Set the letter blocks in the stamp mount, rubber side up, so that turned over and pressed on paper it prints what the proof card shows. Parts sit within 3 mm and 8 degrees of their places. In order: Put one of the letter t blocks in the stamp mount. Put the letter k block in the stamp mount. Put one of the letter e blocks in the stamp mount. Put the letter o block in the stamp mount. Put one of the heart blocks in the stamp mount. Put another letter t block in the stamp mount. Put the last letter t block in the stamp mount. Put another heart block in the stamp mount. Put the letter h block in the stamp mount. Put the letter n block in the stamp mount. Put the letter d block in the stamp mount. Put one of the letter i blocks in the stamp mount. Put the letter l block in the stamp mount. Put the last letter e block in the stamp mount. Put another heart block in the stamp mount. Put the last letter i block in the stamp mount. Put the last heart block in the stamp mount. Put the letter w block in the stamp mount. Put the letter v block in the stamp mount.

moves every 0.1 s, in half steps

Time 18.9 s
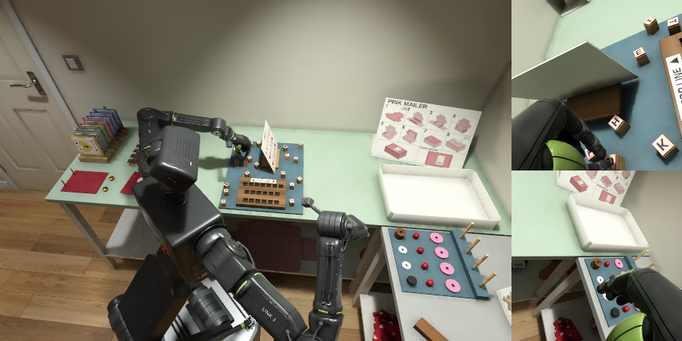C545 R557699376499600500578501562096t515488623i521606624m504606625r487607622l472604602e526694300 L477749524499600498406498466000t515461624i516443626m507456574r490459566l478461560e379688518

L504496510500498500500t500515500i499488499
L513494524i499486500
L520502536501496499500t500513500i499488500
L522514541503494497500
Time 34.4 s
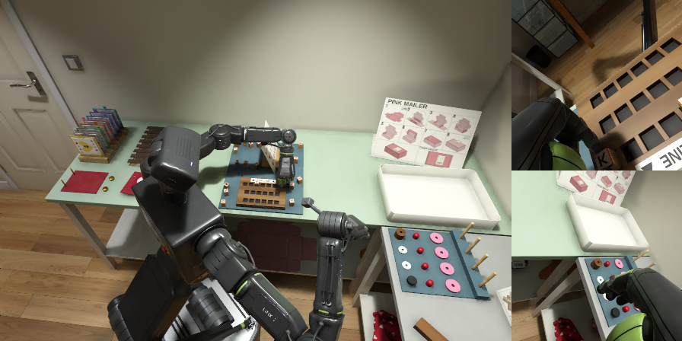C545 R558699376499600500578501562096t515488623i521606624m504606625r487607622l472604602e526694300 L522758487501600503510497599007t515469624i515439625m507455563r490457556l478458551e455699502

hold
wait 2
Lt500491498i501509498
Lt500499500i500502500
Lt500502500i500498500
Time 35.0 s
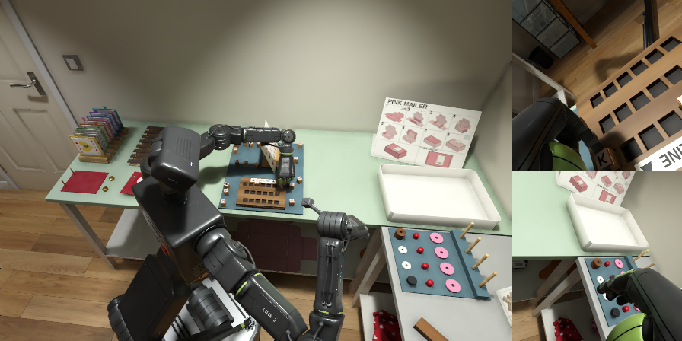C545 R558699376499600500578501562096t515488623i521606624m504606625r487607622l472604602e526694300 L522758487502600502510497599008t515469624i515438626m507455563r490457556l478458551e455700502

Lt500504500i500497500
Lt500505500i500496499
hold
Lt500501500i499497500m500500502r500501502l500501501
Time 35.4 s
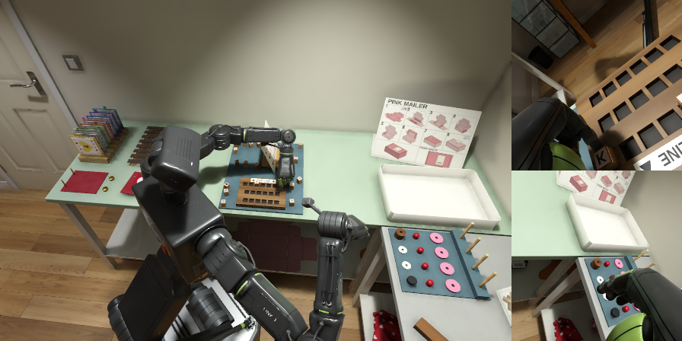C545 R558699376499600500578501562096t515488623i521606624m504606625r487607622l472604602e526694300 L522758487502600503510497599014t515474624i515435625m506455563r490457556l478458551e455700502

Li500498500m500502504r500502504l501502503
L497486500m500502508r501503505l501502506
L497464500m500501504r500501506l501502504e499474504
L504450484500496500500m500500502l500500502
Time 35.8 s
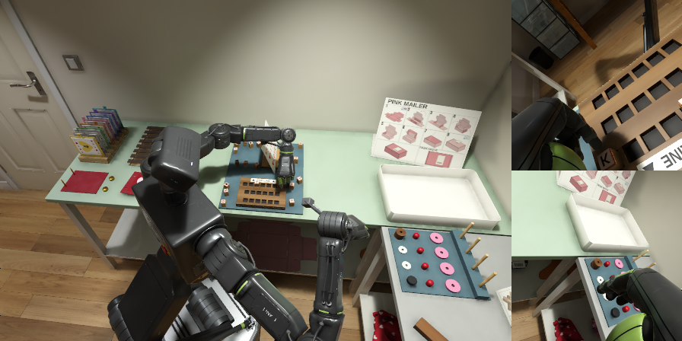C545 R558700376499600500578501562096t515488623i521606624m504606625r487607622l472604602e526694299 L522755487502600503510497599014t515474624i515432625m507457569r490460561l479461556e454697503

L519454449499488501500m500500502r500500504l500500502
L531472419496484501500r500500502
L533496417496484501500r500500502
L527514432496486501500m500500502r500500502l501500502
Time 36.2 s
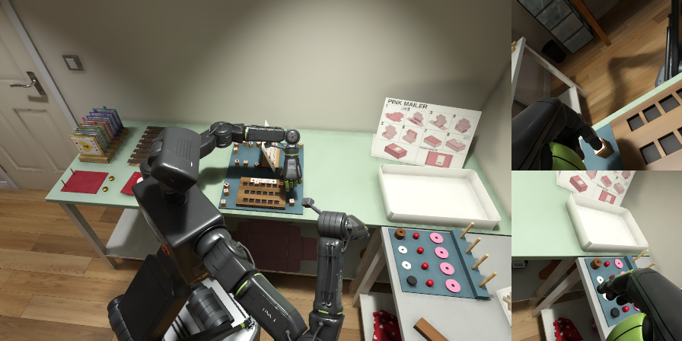C545 R558699376499600500578501562096t515488623i521606624m504606625r487607622l472604602e526694299 L528749473500600501500499600014t515474624i515432625m507457571r490459565l478461558e458696500

L518522453499488501500m500500502
L508520472m500500502e508508489
L503510489m500500502e504500493
hold
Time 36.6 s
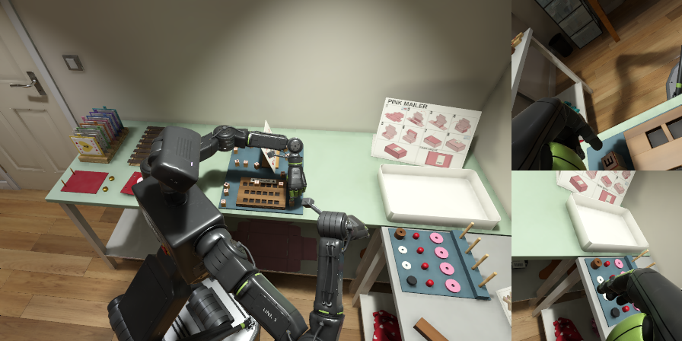C545 R558699376499600500578501562096t515488623i521606624m504606625r487607622l472604602e526694300 L531753465499600500495500600014t515474624i515432625m507457573r490459566l479461559e460697497

hold
hold
L499504496499498499500
L503512491499496499500
L503522494
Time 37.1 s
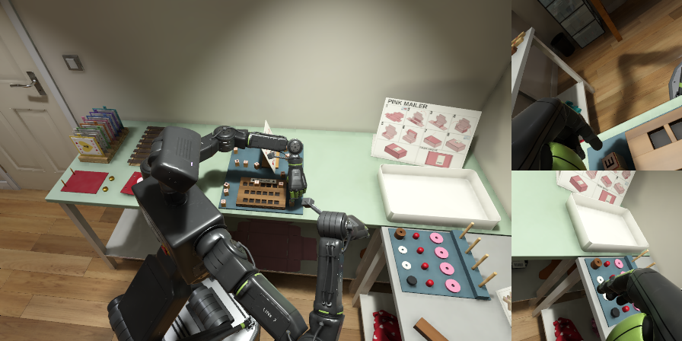C545 R558699376499600500578501562096t515488623i521606624m504606625r487607622l472604602e526694300 L531754465500600500494500600014t515474624i515432625m507457574r490459566l479461559e460698497

L500526497
L497524500
L497520500
L497510500
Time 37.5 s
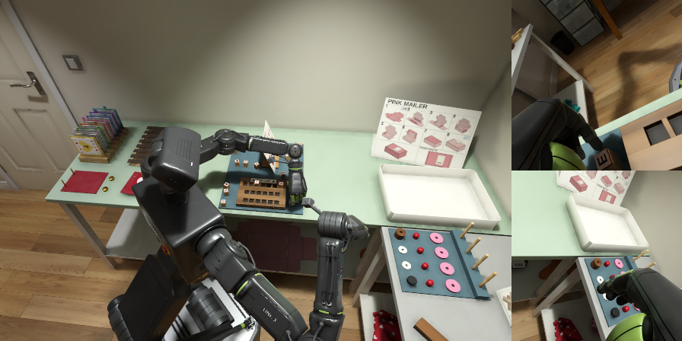C545 R558699376499600500578501562096t515488623i521606624m504606625r487607622l472604602e526694300 L532760464500600500493500600014t515474624i515432625m507457574r490459566l479461559e461702496

hold
hold
Lt500495500i500504500
hold
Li500504500
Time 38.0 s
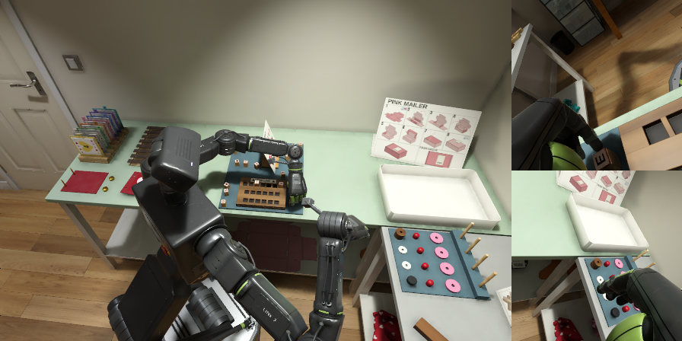C545 R558699376499600500578501562096t515488623i521606624m504606625r487607622l472604602e526694300 L532761464500600500493500600010t515471624i515435625m507457574r490459566l479461559e461702496

Lt500496500i500504500
Lt500496500i500505500
Lt500498499i500502499
Lt501493498i501507498m500499499r500500498l500500499
Lt501488496i502512496m500500497r500500497l500500497
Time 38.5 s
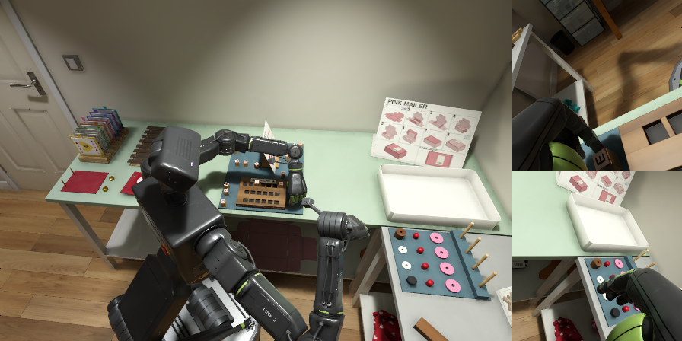C545 R558699376499600500578501562096t515488623i521606624m504606625r487607622l472604602e526694300 L532761464500600500493500600007t515469624i515437625m507457574r490459566l479461559e461702496

L497494500t501486496i502513496
L497472500t501486496i502513496m500500497r500500497
L494448500501504499500m500500497r500500497l501499498
L479442502500520497500m500500497l501499498e497466509
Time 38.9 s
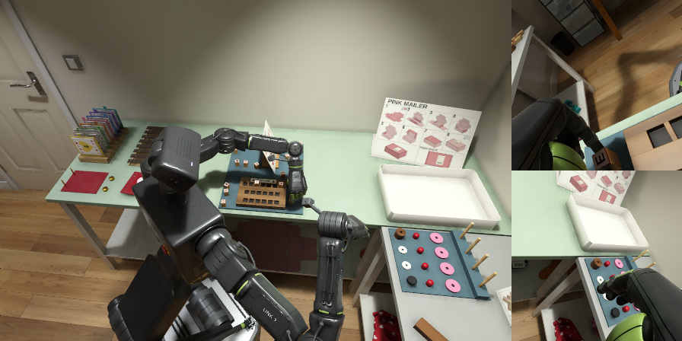C545 R558699376499600500578501562096t515488623i521606624m504606625r487607622l472604602e526694300 L532757464500600500493500600005t515468624i515438625m507457571r490459563l479461556e460699497

L460448503499538499500m500500497r500500497l501499498
L446466504500556500500m500500497l500500498
L436484502501568501500m500500497r500500497l500500498
L434492502503572500500e503488500
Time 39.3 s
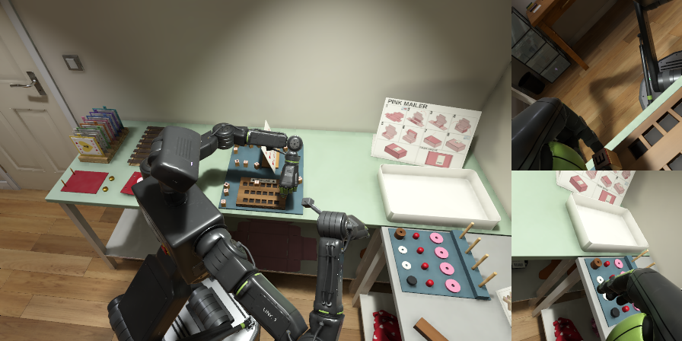C545 R558699376499600500578501562096t515488623i521606624m504606625r487607622l472604602e526694300 L521748465501600500533500594006t515468624i515438625m507456566r490460559l479460553e459695498

L432496504503572500500m500500497r500499498l500499498e496486504
L431498505504572501500e496490504
L432500504506572500500e493492507
L434500502507572498500m500499499r499499499l500499499e492486509
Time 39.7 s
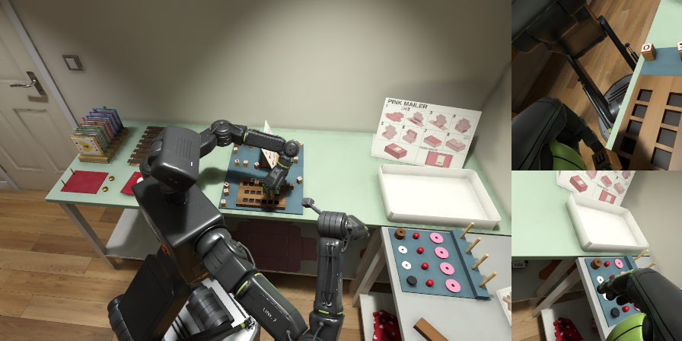C545 R558699376499600500578501562096t515488623i521606624m504606625r487607622l472604602e526694300 L507748466503600502577496564006t515468624i515438625m507456564r490459557l478459552e458692500

L434500502507570498500e492464509
L434500502508570500500e492446506
L436502502507566498500r500499499e489450506
L443506504506556500500e492460503
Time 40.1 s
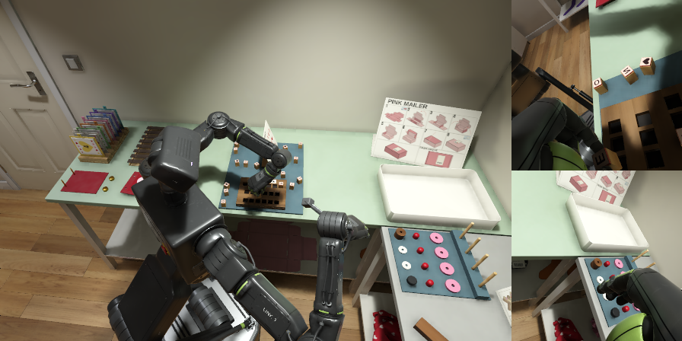C545 R558700376499600500578501562096t515488623i521606624m504606625r487607622l472604602e526694299 L493748466507600506598492516006t515468624i515438625m507456563r490458556l478458551e455683502

L453510505506546500500e493468502
L469516503504532499500e497486500
L480520500501518499500
L490514499500508500500
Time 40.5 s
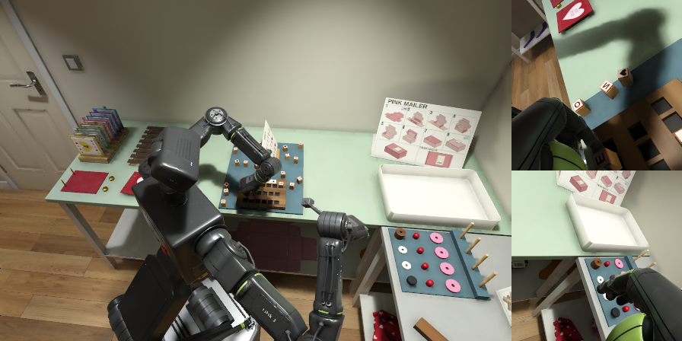C545 R558700376499600500578501562096t515488623i521606624m504606625r487607622l472604602e526694299 L486751467509599507599492491006t515468624i515438625m507456563r490457556l478458551e454680503

hold
hold
hold
L499500501
L501504501
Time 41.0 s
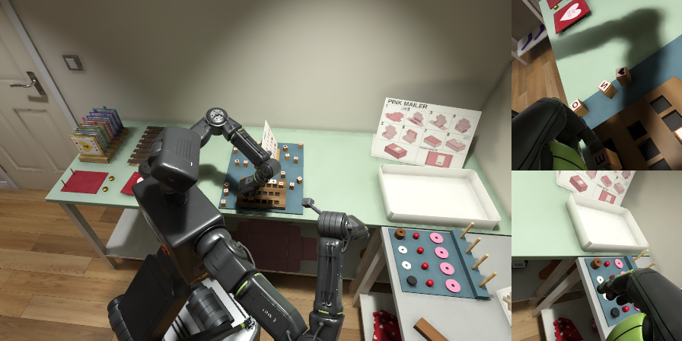C545 R558699376499600500578501562096t515488623i521606624m504606625r487607622l472604602e526694299 L486753467509599507599492489006t515468624i515438625m507456563r490457556l478458551e454680503

L503506500499500501500
L503506500
L500506500
L496506499
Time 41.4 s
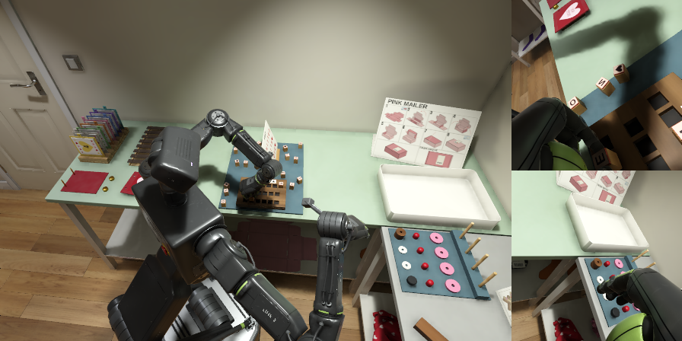C545 R558699376499600500578501562096t515488623i521606624m504606625r487607622l472604602e526694299 L487754467508599506599493489006t515468624i515438625m507456563r490457556l478458551e455682502

L494502497
L496502499496498504500
L501504501489500511500
L504508504487500513500
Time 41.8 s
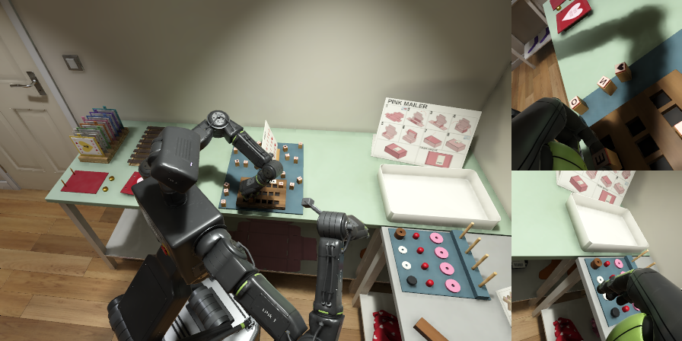C545 R558699376499600500578501562096t515488623i521606624m504606625r487607622l472604602e526694299 L486756466504600503599496489006t515468624i515438625m507456563r490457556l478458551e455683502

L504510504492500509500
L500508503497500506500
hold
L497500500500500500500
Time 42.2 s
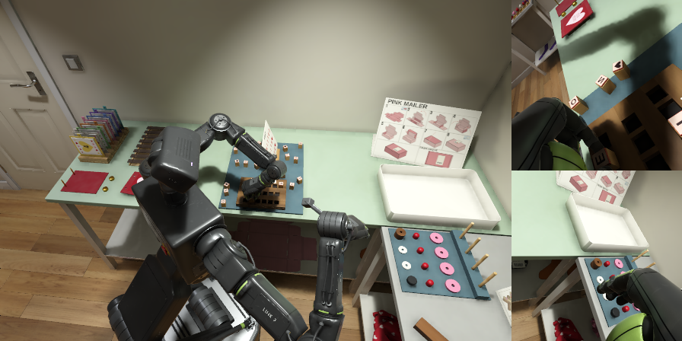C545 R558699376499600500578501562096t515488623i521606624m504606625r487607622l472604602e526694299 L487757467499600499599501489006t515468624i515438625m507456563r490457556l478458551e456686502

hold
hold
Lt501491498i502509498
Lt500498500i500502500
Lt500502500i500499500
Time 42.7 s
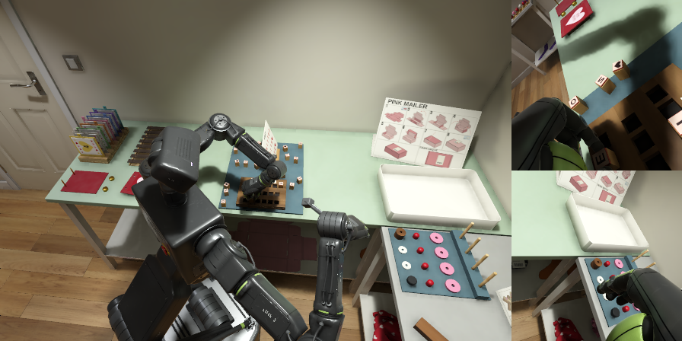C545 R558699376499600500578501562096t515488623i521606624m504606625r487607622l472604602e526694300 L487758467499600499599501489007t515468625i516437626m507456563r490457556l478458551e456686502

Lt500504500i499497500
Lt500504499i500496499
Lt500503500
Lt500503500i500498500m500501504r500500503l500501503
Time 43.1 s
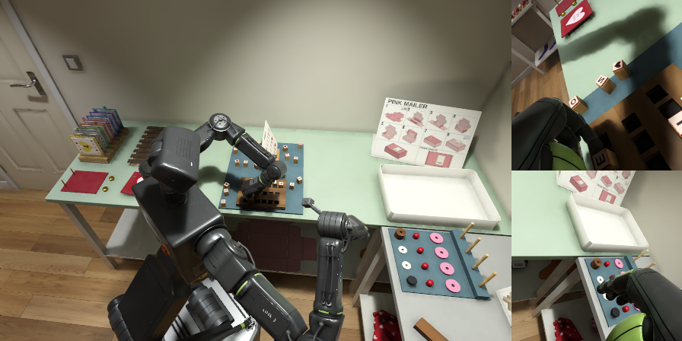C545 R558699376499600500578501562096t515488623i521606624m504606625r487607622l472604602e526694299 L487758467499600499599501489013t515472624i515433625m507456563r490457556l478458551e456686502

Lm499501506r500501504
L497492500m499500507r500502507l501502506
L497472500m500500503l500501503
L486456500m500500502r500499503l500500503e487468507
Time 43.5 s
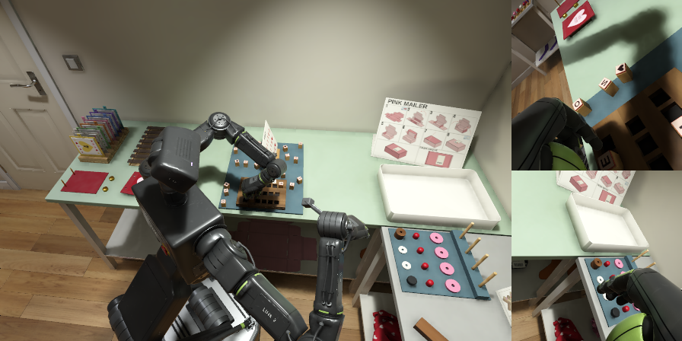C545 R558699376499600500578501562096t515488623i521606624m504606625r487607622l472604602e526694299 L487754467499600499599501489015t515474624i515432625m506456570r490459563l478460556e456685502

L453458499500496500500m500500502r500500502l500500502
L422470497500492500500r500500502
L405484497500490500500m500500502
L405498497501492499500m500500502l501500501e444490535
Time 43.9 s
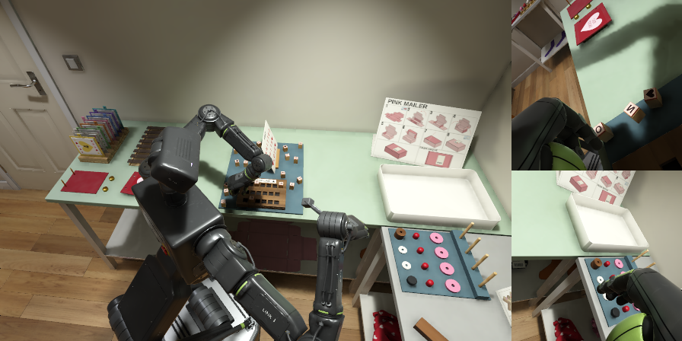C545 R558699376499600500578501562096t515488623i521606624m504606625r487607622l472604602e526694299 L473749466500600499600500494015t515474624i515432625m506457571r490459565l478460558e446680509

L417508497501492499500m500500502r500501501
L435514498500494500500m500500502
L452518498499496501500l500501501
L469516498
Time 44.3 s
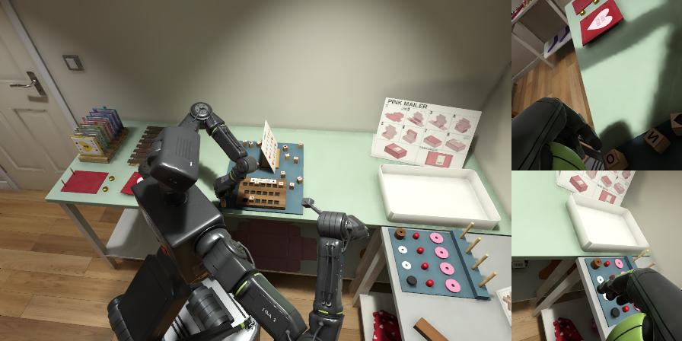C545 R558699376499600500578501562096t515488623i521606624m504606625r487607622l472604602e526694300 L457752466500600499600500499014t515474624i515432625m506457574r490460566l479461559e437680514

L484510499501498501500
L496502501
L499498501
hold
L497500500
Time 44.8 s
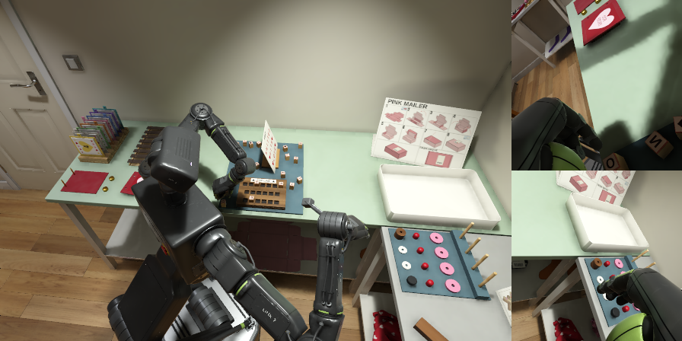C545 R558699376499600500578501562096t515488623i521606624m504606625r487607622l472604602e526694300 L457753466500600500600500499014t515474624i515432625m506457574r490460566l479461559e436681514

L494506497
L491516494499498499500
L493526496
L496530499
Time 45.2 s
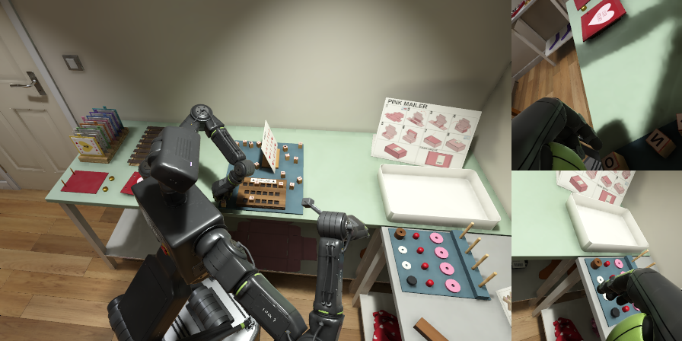C545 R558699376499600500578501562096t515488623i521606624m504606625r487607622l472604602e526694300 L456755465500600500600500500014t515474624i515432625m506457574r490460566l479461559e436684514

L499526501e508508497
L499520501e504508499
L499508501500500500500e504502499
Re500502500 Le501500499
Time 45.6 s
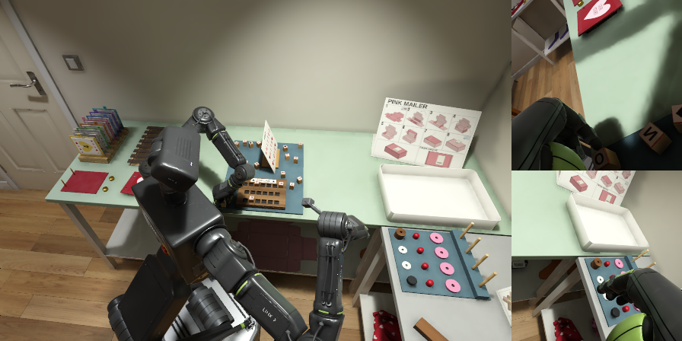C545 R558700376499600500578501562096t515488623i521606624m504606625r487607622l472604602e527695300 L456761465500600499600500500014t515474624i515432625m506457574r490460566l479461559e437686514

hold
hold
Lt500495500i500505500
hold
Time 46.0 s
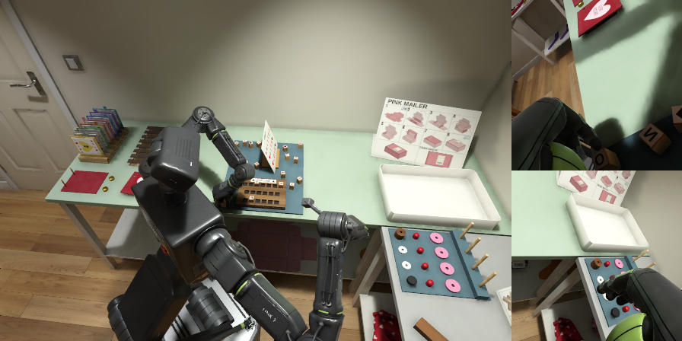C545 R558699376499600500578501562096t515488623i521606624m504606625r487607622l472604602e526694300 L456761465500600500600500500014t515474624i515432625m506457574r490460566l479461559e437686514

Li500505500
Lt500496500i500506500
Lt500499500i500501500
Lt501496499i501505498
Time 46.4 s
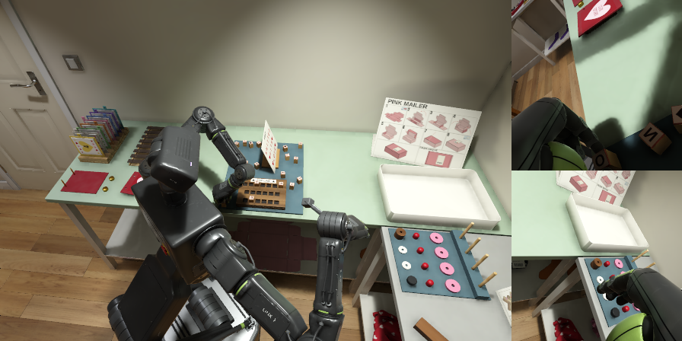C545 R558699376499600500578501562096t515488623i521606624m504606625r487607622l472604602e526694300 L456761465500600500600500500008t515470625i515437626m506457574r490460566l479461559e437686514

Lt501491497i502510496m500500497r500500497l501499498
Lt501486495i502514495
L497492500m500500497r500500497l501500497
L497472500m500500497r500500497l500500498
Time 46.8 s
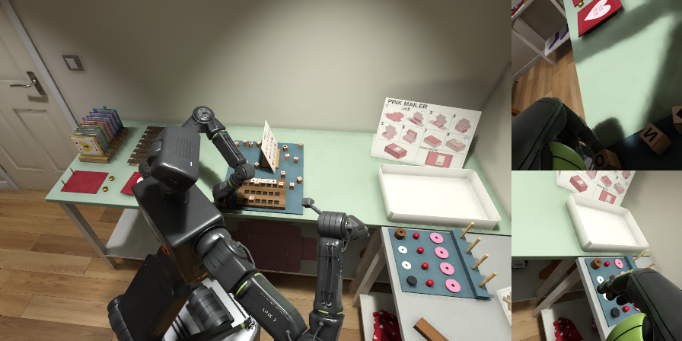C545 R558699376499600500578501562096t515488623i521606624m504606625r487607622l472604602e526694300 L456761465500600500600500500006t515469624i516439625m507457571r490460564l479460558e437685514

L503452500500496500500t501487496m500500497r500500497l500500498
L517442500503482500500m500500497r500500497l500500498
L534444500506468500500
L551458499506452500500m500500497r500499497l500499498e506474494
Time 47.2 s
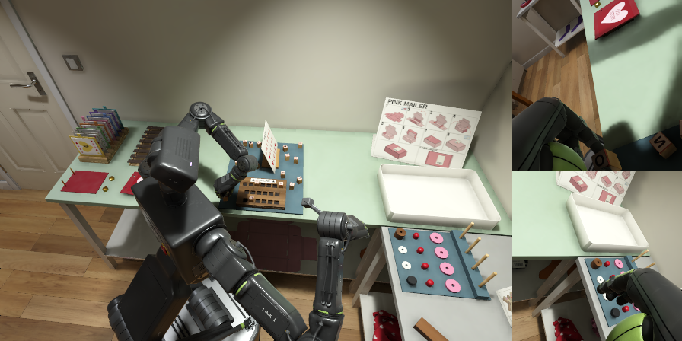C545 R558699376499600500578501562096t515488623i521606624m504606625r487607622l472604602e526694300 L460749465500600502599500513006t515468624i515439625m507456568r490460560l479460555e436680514

L562474499507440498500e510484493
L568484499507436498500m500500497r500499498l500499498e513492493
L568490499506436497500e511496494
L566496500506436497500m500499498r500499498l500499498e511498494
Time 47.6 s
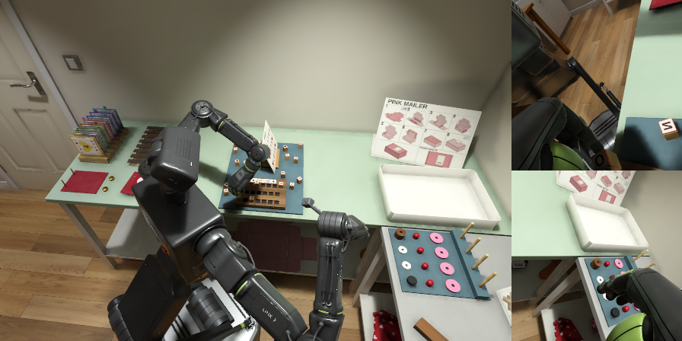C545 R558699376499600500579501562096t515488623i521606624m504606625r487607622l472604602e526694300 L473745465499600506586498552006t515468624i515439625m507456565r490459558l478459553e439677512

L566498500506436500500
L568500499506436500500
L565500499506438497500m500499499r499498499
L561504501504442496500e508496494
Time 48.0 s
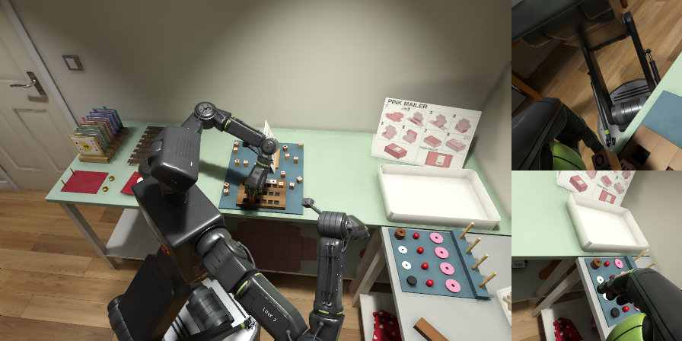C545 R558699376499600500578501562096t515488623i521606624m504606625r487607622l472604602e526694300 L490745465494599509546494589007t515468624i515439625m507455563r490458556l478458551e442678511

L555508501504446496500
L545516499503456497500
L531524500503468497500
L514530500
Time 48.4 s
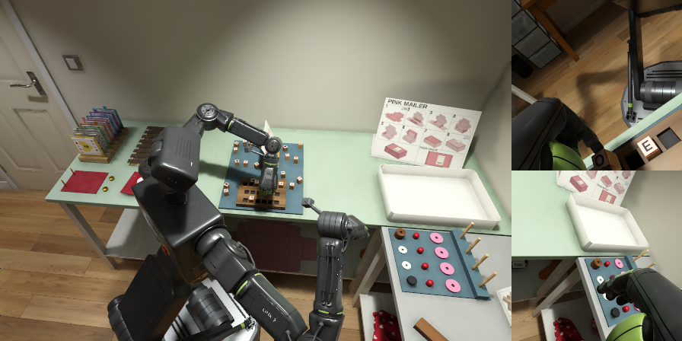C545 R558699376499600500578501562096t515488623i521606624m504606625r487607622l472604602e526694300 L500749465493599509514492599007t515468624i515439625m507455563r490457556l478458551e444679510

L503530500501496499500
L497518500
hold
hold
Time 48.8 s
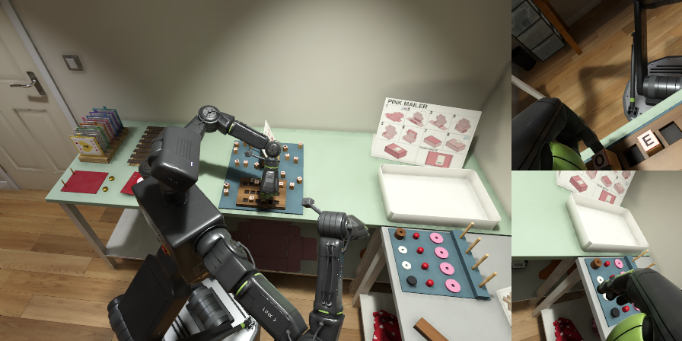C545 R558699376499600500578501562096t515488623i521606624m504606625r487607622l472604602e526694300 L501753465493599510512491599007t515468624i515439625m507455563r490457556l478458551e445682509

hold
hold
L497504503499498499500
L497508503
L496508501499498499500
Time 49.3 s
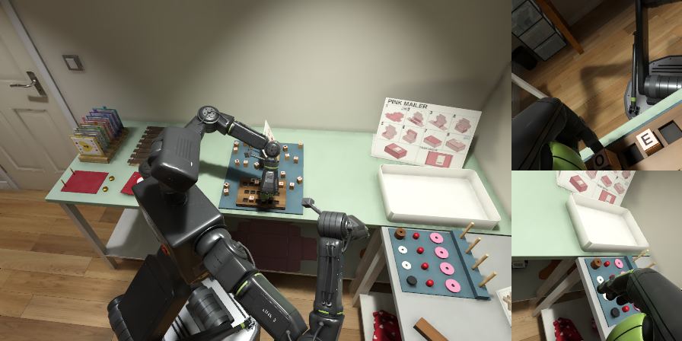C545 R558699376499600500578501562096t515488623i521606624m504606625r487607622l472604602e526694300 L501754465493599509511491599007t515468624i515439625m507455563r490457556l478458551e444683510

L497506500
L499504499
L501502496
L500502500496500496500e499502501
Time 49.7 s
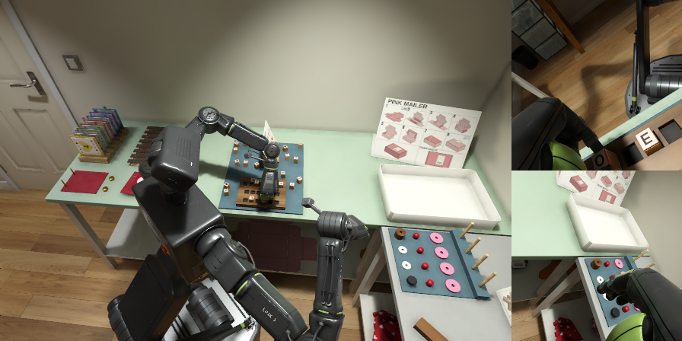C545 R558699376499600500578501562096t515488623i521606624m504606625r487607622l472604602e526694300 L501756464493599509510492599007t515468624i515439625m507455563r490457556l478458551e444683510

L496504504489500489500e479510513
L492508506487500487500
L492510506489500492500
L496508504493500496500
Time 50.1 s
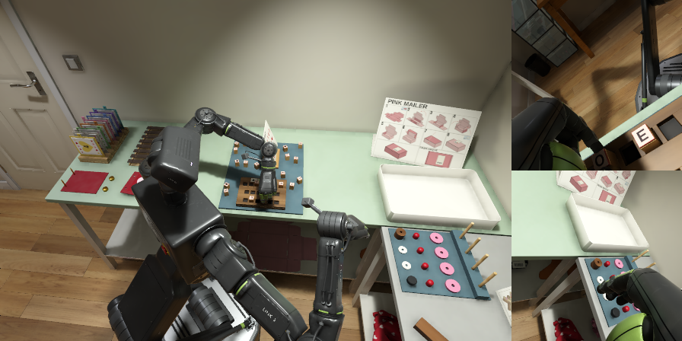C545 R558699376499600500578501562096t515488623i521606624m504606625r487607622l472604602e526694300 L501757465501600501510499600007t515468624i515439625m507455563r490457556l478458551e440687513

hold
hold
hold
hold
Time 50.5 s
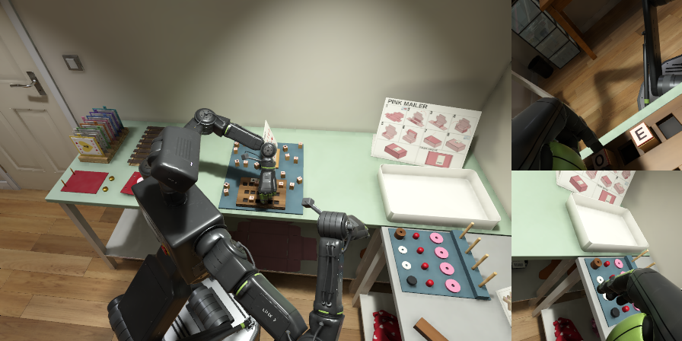C545 R558699376499600500578501562096t515488623i521606624m504606625r487607622l472604602e526694300 L501758465501600500510500600007t515468624i515439625m507455563r490457556l478458551e440687513

Lt501491498i501508498
Lt500498500i500502500
Lt500502500i500499500
Lt500504500i500497500
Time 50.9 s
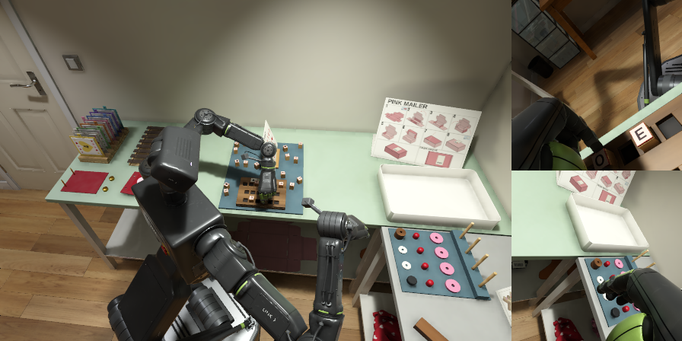C545 R558699376499600500578501562096t515488623i521606624m504606625r487607622l472604602e526694300 L501758465501600500510500600009t515470624i515437625m507455563r490457556l478458551e440687513

hold
hold
Li500498500m500500502r500501502l500501501
Lt500501500i500498500m500501506r500502506l500500503
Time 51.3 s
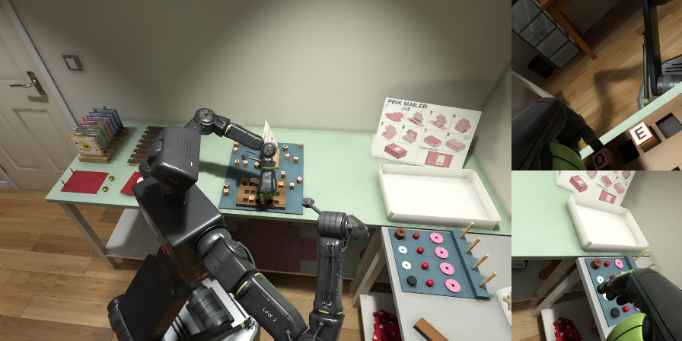C545 R558699376499600500578501562096t515488623i521606624m504606625r487607622l472604602e526694300 L501758465501600500510500600013t515472624i515435625m507455563r490457556l478458551e440687513

L497490500i500498500r500501504l500501503
L497470500t500501500r500503504l501502506
L492452511m499502504r500502504
L475448543500494500500m499501505l500500503e459468516
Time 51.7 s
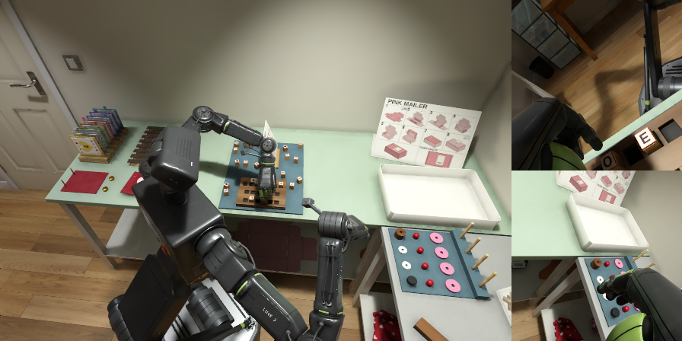C545 R558699376499600500578501562096t515488623i521606624m504606625r487607622l472604602e526694300 L500751467501600500509500600014t515473624i515433625m506457570r490461563l478461558e438685514

L459452574500490500500m500500505l500500502e434472525
L449462595500488500500m500500502r500500502e421484527
L442472605500488500500t500501501m500499502e423490522
L442476608500488500500r500499501l501500501e424498518
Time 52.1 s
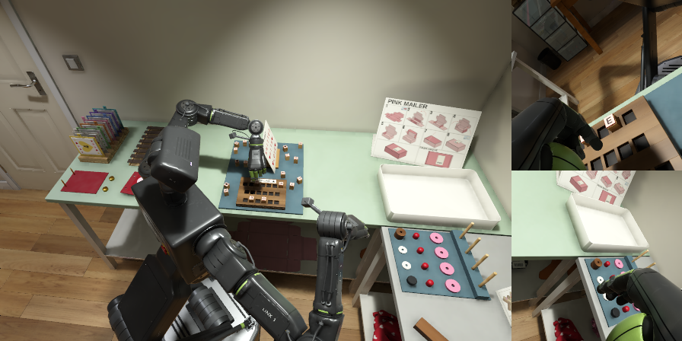C545 R557699376499600500578501562096t515488623i521606624m504606625r487607622l472604602e526694300 L490744486502600500501500600014t515474624i515432625m506457573r490461565l478461559e422680519

L442482608499488501500r500499501e429500512
L444498607500486503500e442504508
L444512607501486501500e449514506
L446524601501488501500e460514503
